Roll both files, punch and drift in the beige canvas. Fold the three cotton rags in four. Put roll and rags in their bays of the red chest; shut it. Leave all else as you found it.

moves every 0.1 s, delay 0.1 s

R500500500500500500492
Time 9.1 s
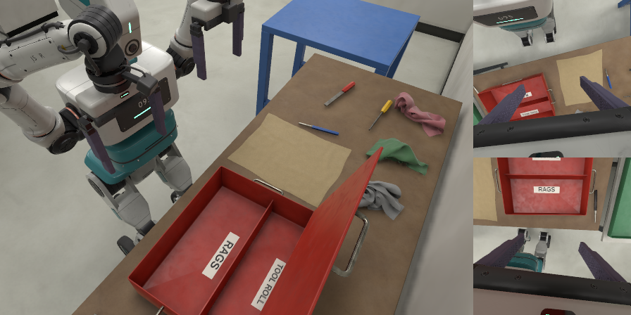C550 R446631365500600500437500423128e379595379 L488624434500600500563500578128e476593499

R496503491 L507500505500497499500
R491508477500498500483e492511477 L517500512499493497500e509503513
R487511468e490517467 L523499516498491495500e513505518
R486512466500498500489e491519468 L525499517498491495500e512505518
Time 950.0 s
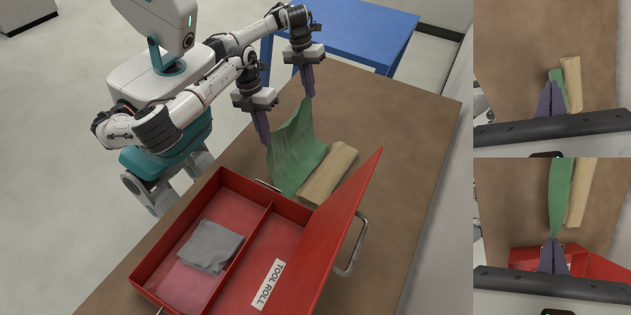C550 R521680418529593479575464445002e458621371 L563681474529593480574464444002e543650555

R482514513504500505500 L482515513503500505500
R482514513504500505500 L482515513503500505500
R482515513503500505500 L482515513503500505500
R482515513503500505500 L483514513503500505500
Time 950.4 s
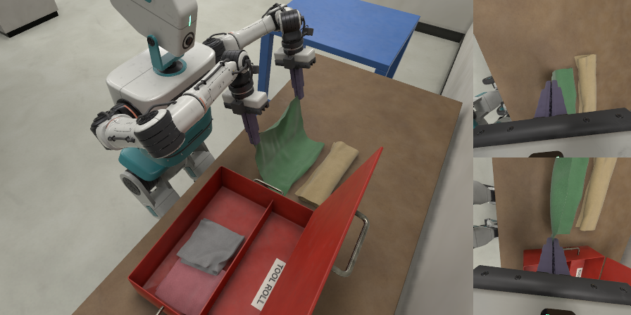C550 R513687424523596484578472444002e459623370 L555687480523596483577472442002e541653559

R483514513503500505500 L483514513504500505500
R484514512503500504500e502502500 L483514512504500504500
R484514511503500504500 L484514512503500504500
R484514511503500504500 L484514512503500504500
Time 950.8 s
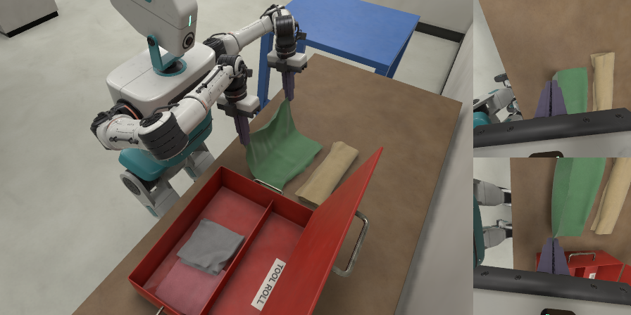C550 R506693429517598488579479443002e461625371 L547694485517598488578479441002e538655562

R485513512503500504500 L484513511503501504500
R485512511503500504500 L485512510503500504500
R485510510503500504500 L486510510503500504500
R486509509503500503500 L486508510502500504500
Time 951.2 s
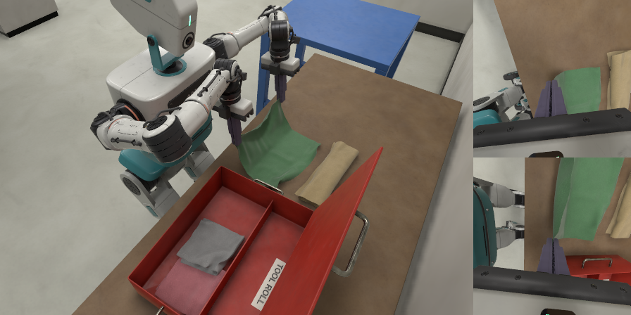C550 R499699434511599492580486442002e462627370 L540699490512599492579486440002e536657566

R487507509502500503500 L487507509501500503500
R488505508 L488505508502500502500
R490504507501500502500 L490504507502500502500
R494502504
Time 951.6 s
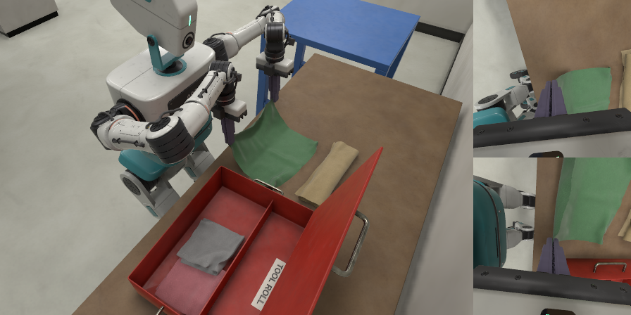C550 R494702438508600494581490442002e464629371 L535702494508600495580491440002e534659568

L499500501
L500500500
hold
hold
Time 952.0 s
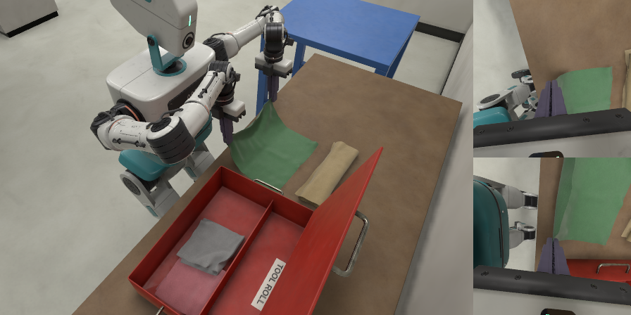C550 R493702439507600495581491442002e464629371 L534702494507600495580491440002e533659569

hold
R501500499 L501499499
R507500494501501501500 L507498494501501502500
R513499488502502503500 L514496489502501503500
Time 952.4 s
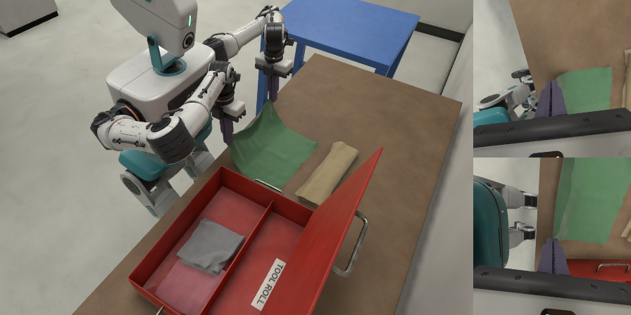C550 R493702439507600495581492441002e464629371 L535702494507600495579492440002e533659569

R517499484503502504500e496506490 L519495484503501503500e515490481
R519499483503502503500 L521494482502501502500
R520499483502502502500 L522494482502501502500
R520500483502501503500 L523497482502501503500
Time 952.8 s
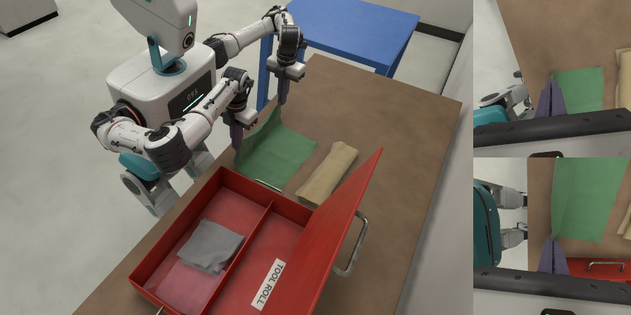C550 R501702432502600499579498439002e463632367 L543700487502600499579498438002e540655560

R520501484503501504500 L524501481503501504500
R520504484504501504500 L523505481504500504500
R519507484504500504500 L522508482504500504500
R518509486504500505500 L520510484504500505500
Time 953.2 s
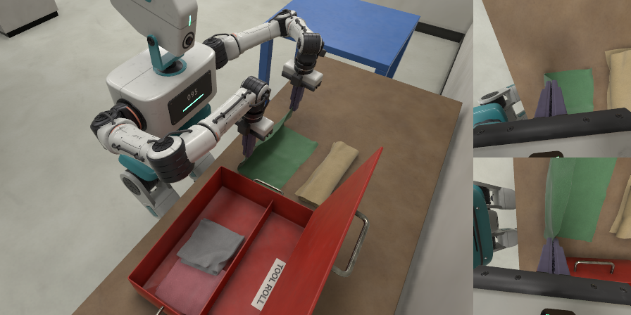C550 R510703424495600505578506438002e463637365 L553701479495600504578507438002e547654549

R516510488503500505500 L518511487504500505500
R513511490503500504500 L515511488503500504500
R512512491504500504500 L513512489503500503500e506500482
R511513492504500505500 L512514491503500504500e505500483
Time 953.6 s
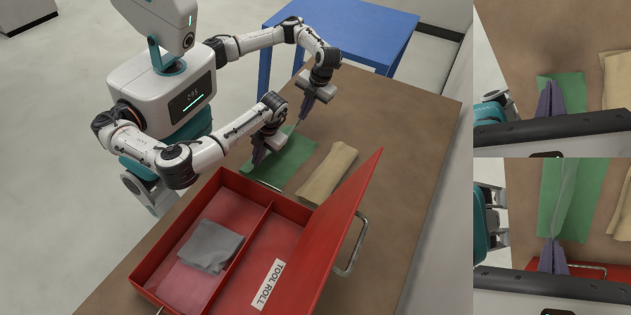C550 R516707420489599510577515438002e466644364 L560705473488599510577516439002e551654538

R510513493503500505500 L511515491503500504500
R509514493503500504500 L509516492504500504500e504501483
R508516493504500504500 L508517493504500504500e504499481
R507518494504500504500 L509519493503500504500e503500483
